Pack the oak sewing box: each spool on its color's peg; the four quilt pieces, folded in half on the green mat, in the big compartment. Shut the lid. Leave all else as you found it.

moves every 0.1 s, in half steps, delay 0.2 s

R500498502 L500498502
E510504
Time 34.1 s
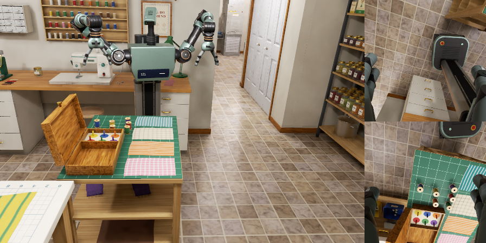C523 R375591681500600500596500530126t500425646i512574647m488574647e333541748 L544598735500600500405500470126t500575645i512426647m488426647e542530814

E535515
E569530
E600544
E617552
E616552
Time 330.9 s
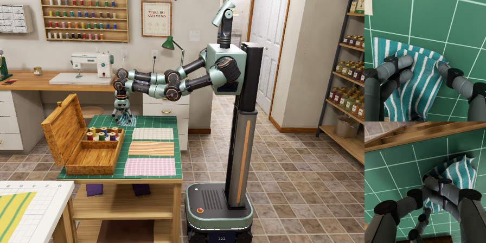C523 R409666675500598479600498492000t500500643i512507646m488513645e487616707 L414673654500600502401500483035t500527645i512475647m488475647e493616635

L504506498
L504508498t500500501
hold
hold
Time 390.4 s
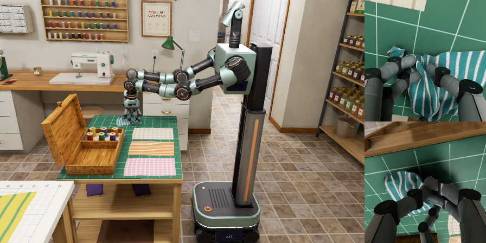C523 R422667678498596472600500492000t500501643i512507645m488513645e500617713 L428674658500600502402500479008t500509646i512479647m488489647e506616639

Lt500496498i500503499m500502499
Lt500493496i500507498m500507498
Lt500490494i500510498m500510497
Lt500490495i500510498m500510497
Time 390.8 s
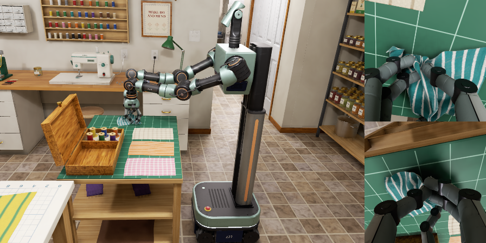C523 R421667678498596472600500492000t500501643i512507645m488513645e500617713 L428674658500600502402500478003t500504645i512478646m488489646e506616639

Li500509498
hold
Lt500490495
hold
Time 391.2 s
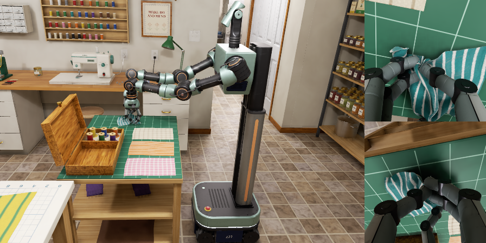C523 R422667678498596472600500492000t500501643i512507645m488513645e500617713 L428674658500600502402500479000t500502644i512485645m488490646e506617639

hold
R502498500 L502502498
R502496500502500500500 L502498498500500500500
R504490502 L502492496502502500500i500504499
R506486502504500500500 L502484496504504500500
R508484502504500500500 L502474496504506500500i500504499m500511496
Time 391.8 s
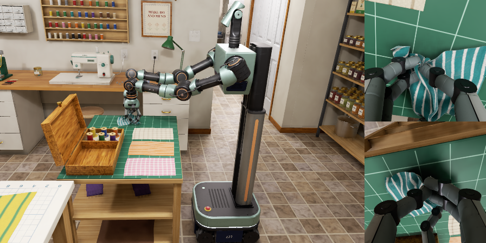C523 R421666678498596473600500492000t500501643i512507645m488513645e500617713 L428674658500600502402500479000t500502644i512486644m488490646e506617639

R508480502506500500500 L502470496504506500500
R506480502506500500500 L500470496
R504478502504500500500 L500470498502500500500
R502478502504500500500 L498470498502500500500t500490495
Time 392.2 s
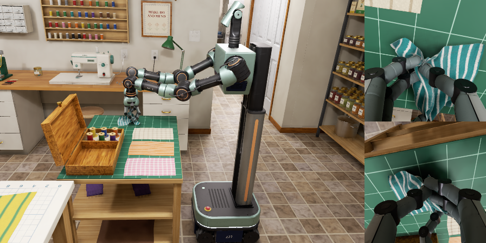C523 R422663679498597476600500492000t500501643i512507645m488513645e500617712 L428669657500600505402501483000t500502644i512486644m488490646e506617638

R502478502506500500500 L498472498502500500500
R504478502 L498472498502500500500
R504478502504500498500 L498472496502500500500i500504499
R502476502504500498500 L498470496
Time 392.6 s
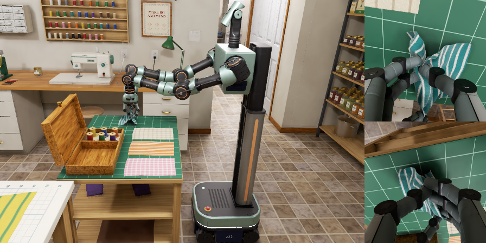C523 R422659679498598480600500492000t500501643i512507645m488513645e500615711 L427664657500600506402501483000t500502644i512486645m488490646e505615638

R500474502506500498500 L498470498502500500500
R500476502 L498472498
R500476502504500500500 L496472498502500502500
R502476502504500502500 L498472498
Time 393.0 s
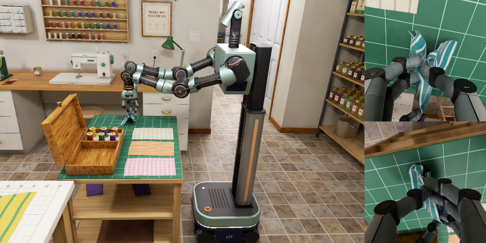C523 R421654680499599483600499492000t500501643i512507645m488513645e498612711 L425658656500600508402501483000t500502644i512487645m488490646e503612637

R502474500 L498472498502500502500
R502476500 L498470498
R500476502502500502500 L496470498500500502500
R500474502 L498472498500500502500
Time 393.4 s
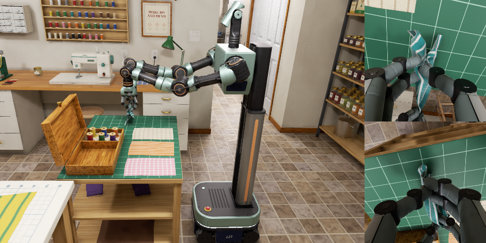C523 R421650680498599485600500492000t500501643i512507645m488513645e498609710 L424652656499600509402500483000t500502644i512487645m488490646e502610636

R502474500502500502500 L498472498502500502500
R502476500 L498472498
R502476500502500500500 L498472496500500502500
R500474502502500502500 L498472498500500504500
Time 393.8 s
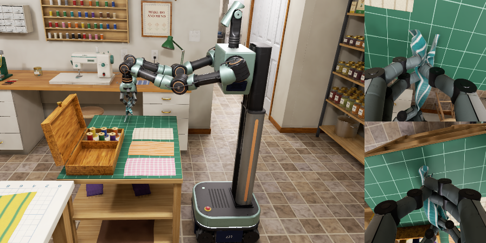C523 R420645680497599486600502492000t500501643i512507645m488513645e497607709 L423647655498600510402499483000t500502644i512487645m488490646e501607636

R500474502502500502500 L498470498
R502476502502500502500 L498470500
R502476500 L498470498500500502500
R500476500502500502500 L498474498
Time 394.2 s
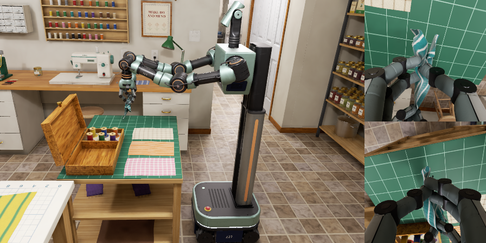C523 R420640680496599487600503492000t500501643i512507645m488513645e496604709 L421641655496599509402498483000t500502644i512487645m488490646e500604636

R500478500 L500478498502500502500
R502486500502500500500 L500484500
R504492502 L502490500
R504494502 L502494500
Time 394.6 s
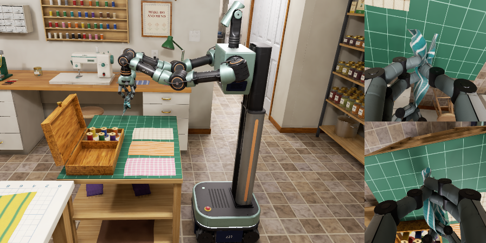C523 R419636680495599489600504492000t500501643i512507645m488513645e495601709 L420636655495599510402497483000t500502644i512487645m488490646e499601635

hold
hold
hold
hold
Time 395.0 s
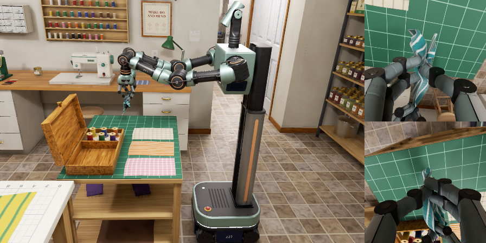C523 R419635680496599489600504492000t500501643i512507645m488513645e495600709 L420636655495599510402497483000t500502644i512487645m488490646e499600635

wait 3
R500500500500500502500 L502500498500500502500
R496504500500500504500 L498502498500500506500
R490508497500500508500 L490508497500500508500
R484512497499500512500 L482512497499500512500
R478516497499500516500 L478516495499500514500
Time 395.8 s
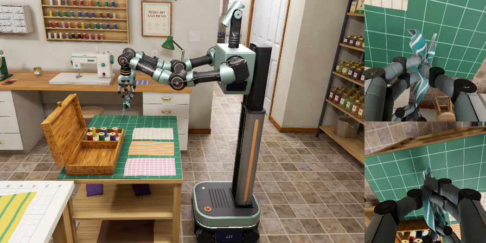C523 R418636680494599489600505492000t500501643i512507645m488513645e495600709 L419636654493599510402495483000t500502644i512487645m488490646e499601635

R474518497499500518500 L476518495499500516500
R472520494499500518500 L474520495499502518500
R470520494497500518500 L472520494499502520500
R472520494497500518500 L472520494499500518500
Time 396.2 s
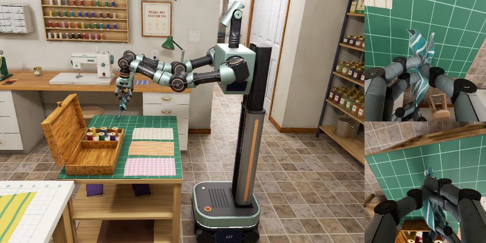C523 R413639679484598488599515492000t500501643i512507645m488513645e496603708 L414640654484598510403486483000t500502644i512487645m488490646e500603635

R474520497499500518500 L472520494499500518500
R476518497499500516500 L476518495499500516500
R478514497499500514500 L480516495501500514500
R486510499499500510500 L486510497501500510500
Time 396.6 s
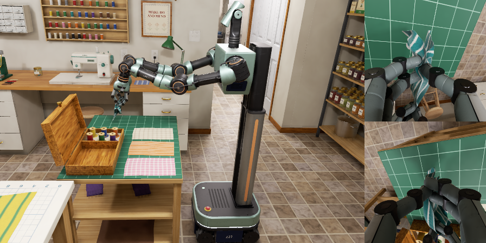C523 R406644678472595487596527491000t500501643i512506645m488513645e497606708 L407644653471595509405473484000t500502644i512487645m488490646e501607635

R494506500500500506500 L494506498500500506500
R502504500 L500504498
R506504500 L506504500
R510508501500500496500 L510508501500500496500
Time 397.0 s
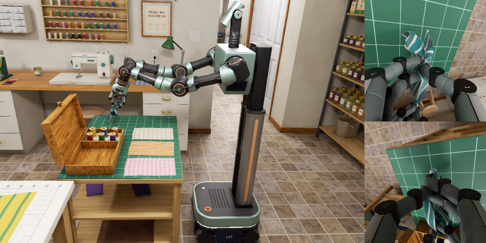C523 R402647677465593486594534491000t500501643i512506645m488513645e497607708 L403647652465593509407466484000t500502644i512487645m488490646e502609634

R512514501500500494500 L512514501500500494500
R514518503500500494500 L514518499500500494500
R516522503500500492500 L518524499500500492500
R518520501500500492500 L518522501500500492500
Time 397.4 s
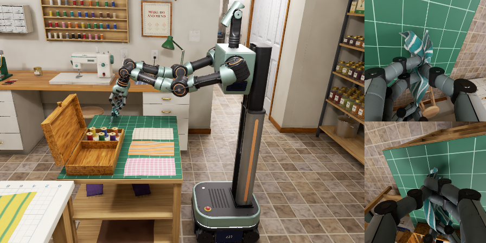C523 R403649677467594487594532491000t500501643i512506645m488513645e497607708 L404649652466594509407468484000t500502644i512487645m488490646e502609634

R518520501500500492500 L518520501500500492500
R520522501501500490500 L518520501501500490500
R520520503501500490500 L520520499499500488500
R522520503501500490500 L520518499499500490500
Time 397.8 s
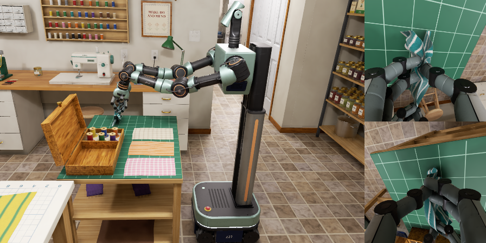C523 R406654677473595487596526492000t500501643i512506645m488513645e498608709 L407655652472595510405474484000t500502644i512487645m488490646e502611634

R522520501501500488500 L522518501499500490500
R522518501501500488500 L524518501501500488500
R524516501501500490500 L524516501501500488500
R526518503501500490500 L524518499499500488500
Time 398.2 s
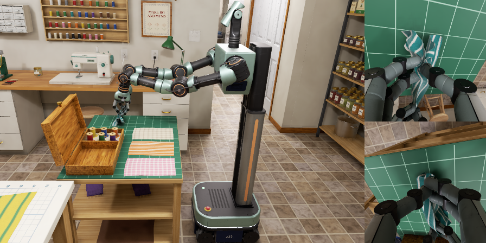C523 R409659678481597487598518492000t500501643i512506645m488513645e497607709 L411660652480597509403481484000t500502644i512487645m488490646e502609634

R526516501501500488500 L524516501499500490500
R526516503501500488500 L526514501499500490500
R526516503501500490500 L528516502499500490500
R528516504501500490500 L526514501499500490500
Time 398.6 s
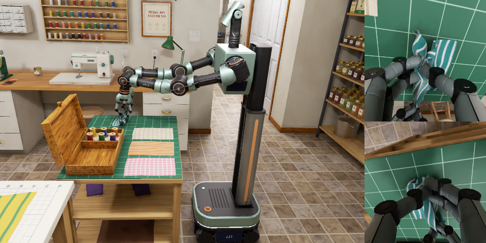C523 R413663678489599488599510492000t500501643i512506645m488513645e497606709 L415664652488599509402489484000t500502644i512487645m488490646e501608633

R528514504501500490500 L528514502498500492500
R528514504501500490500 L528512502500500492500
R526514503500500492500 L526514501500500492500
R524514503500500492500 L522510501498498494500
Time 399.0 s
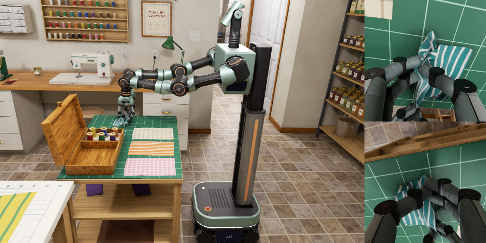C523 R418667678496599488600503492000t500501643i512506645m488513645e497607710 L420667653495600508401496484000t500502644i512487645m488490646e502610634

R522512503500500492500 L522510501498500494500
R518506503 L518506501
R514502501500500498500 L512502501500500498500
R510500501 L508500500
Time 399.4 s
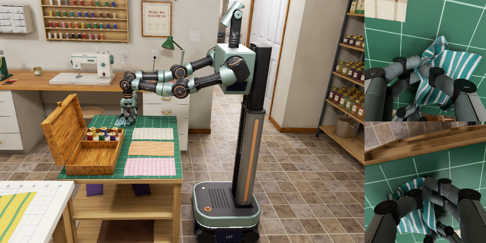C523 R422671679503599488600496492000t500501643i512506645m488513645e497608710 L424671653500600507401501483000t500502644i512487645m488490646e503612635

hold
Rt500507497
hold
hold
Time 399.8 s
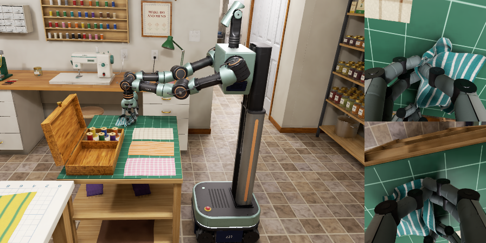C523 R423671679504599489600495492000t500501643i512504645m488513645e498610710 L425671653501600507401502483000t500502644i512487645m488490646e503613635

Ri500494498
Rt500507496
L504496500
Ri500494497m500493498
hold
Rt500508496
hold
R506496500 L504494500
R504492500 L504492500
R502484502500500502500 L502486500
R500476502 L500478500500500502500
R500472502500500504500m500492497 L498470500
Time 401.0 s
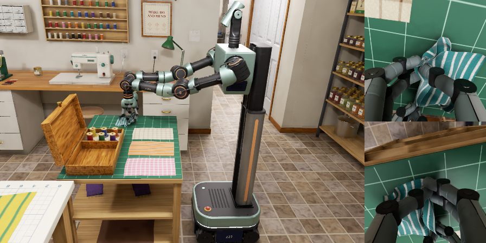C523 R423671679504599489600495492000t500502643i512505645m488513646e498609710 L425671653501600507401502483000t500502644i512487645m488490646e503613635

R496464502500500506500 L498464500502500504500
R498464502500500506500 L496462500
R496460502 L498464502502500504500
R498464502500500502500 L498462502
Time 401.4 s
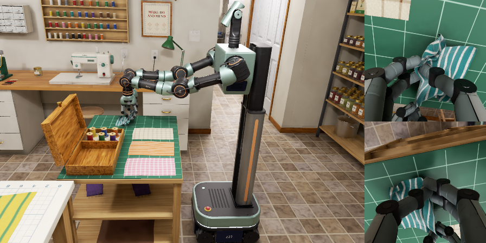C523 R422666679501599488600498491000t500502643i512505645m488513646e498610709 L424665654499600508401501483000t500502644i512487645m488490646e503612635

R498462502 L500462502
R500464502 L500462500
R500460502 L500462500502500500500
R502462504 L502462500
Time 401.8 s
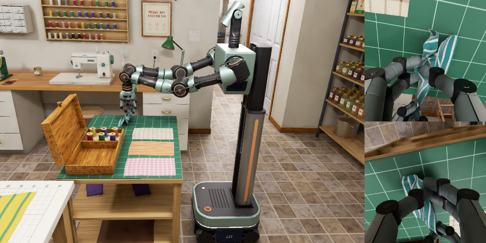C523 R421658679499599488600500491000t500502643i512505645m488513646e498609709 L422658654498600508401499483000t500502644i512487645m488490646e502610635

R504462502 L502462500
R504462502 L504460502
R506460502 L506462502
R506462502 L506462502
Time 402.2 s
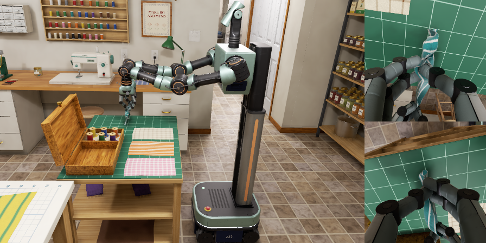C523 R420651679499599488600500491000t500502643i512505645m488513646e496605709 L422650654498600509401499483000t500502644i512487645m488490646e501607635

R506462502 L506462502
R506462502 L506462502
R506462502 L506462502502500500500
R508462502 L506460502
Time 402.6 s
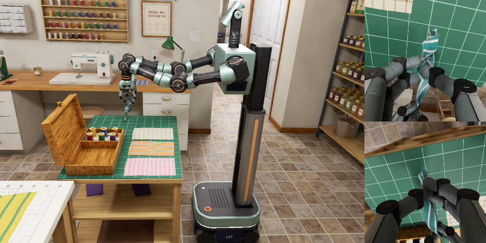C523 R420643680499599488600500491000t500502643i512505645m488513646e496603709 L422642655498600509401499483000t500502644i512487645m488490646e500604635

R508460502 L508460500
R508462502 L508464500
R508468502 L508468500
R508476502 L506474502
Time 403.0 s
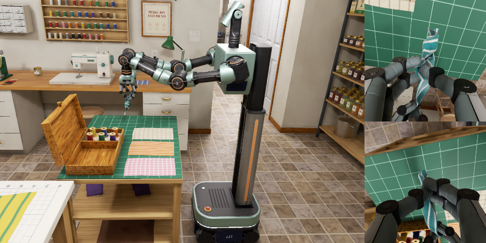C523 R421635680499599488600500491000t500502643i512505645m488513646e495600709 L423635655498599510401499483000t500502644i512487645m488490646e499601635

R506482502 L504482502
R504488502 L504490500
hold
hold
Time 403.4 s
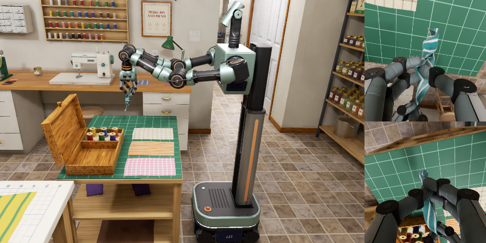C523 R422630680499599488600500491000t500502643i512505645m488513646e495598709 L423629655498599510401499483000t500502644i512487645m488490646e499598636

hold
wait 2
B501503500
B501510500
B503520500
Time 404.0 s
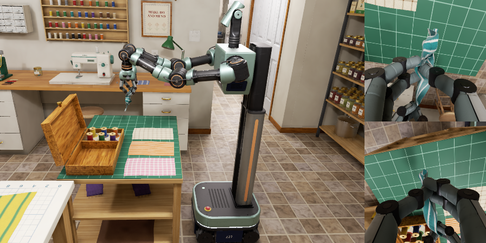C523 R421629681499599488600500491000t500502643i512505645m488513646e494598709 L423629655498599510401499483000t500502644i512487645m488490646e499598636

B504529500
B505537500
B506545500
B507552500
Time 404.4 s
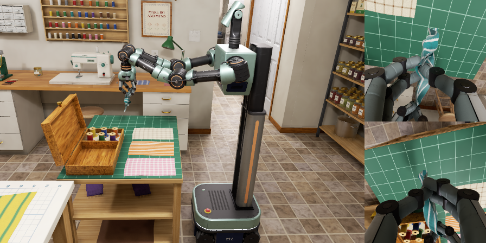C523 R421629674499599488600500491000t500502643i512505645m488513646e494598702 L423629649498600510401499483000t500502644i512487645m488490646e498598628

B508557500
B508562500
B509567500
B510568500
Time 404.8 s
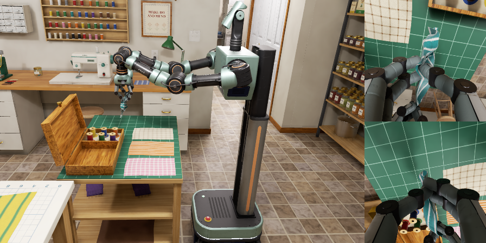C523 R419629652499599488600500491000t500502643i512505645m488513646e492598681 L421629627498599510401499483000t500502644i512487645m488490646e496598607

B510570500
B510572499
B509571500
B510570500
